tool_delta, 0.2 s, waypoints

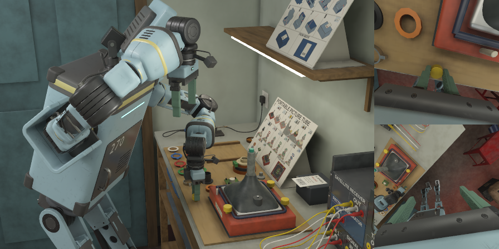R -14 400 1251, 0 100 0, -34 0 -94, 110. L 18 891 1639, -1 100 -1, 21 0 -98, 29. Base. Camera 926, -1 34 94, 100 2 0

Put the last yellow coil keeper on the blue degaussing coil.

L500500500500500500471
